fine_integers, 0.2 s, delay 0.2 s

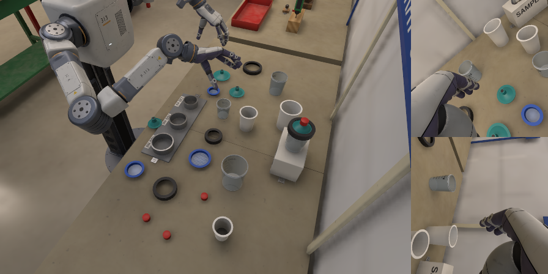R 641 -72 1166, 73 -10 -68, 28 95 17, 96, tips 15 -12 123, 21 106 124, 4 106 125, -13 107 122, -28 104 102. L 493 153 1149, 0 0 -100, -100 0 0, 96, tips 15 12 123, 21 -106 124, 4 -106 125, -13 -107 122, -28 -104 102. Base. Camera 867 -769 1731, -25 57 -78, 92 39 -1
64108,-7182,116551,4111,22785,486,9600,1503,-1205,12306,2111,10566,12424,396,10634,12532,-1254,10671,12162,-2811,10440,10221,49332,15316,114898,22209,-22216,-3,9600,1510,1200,12309,2107,-10566,12423,401,-10620,12530,-1251,-10689,12154,-2812,-10438,10221,0,0,0

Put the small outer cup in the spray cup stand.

60612,-9852,112577,9531,27222,417,9600,1492,-1200,12307,2112,10562,12425,393,10631,12533,-1256,10666,12164,-2812,10435,10223,49304,15306,114878,22198,-22220,-9,9600,1510,1200,12309,2107,-10566,12423,401,-10620,12530,-1251,-10689,12154,-2812,-10438,10221,1,1,0
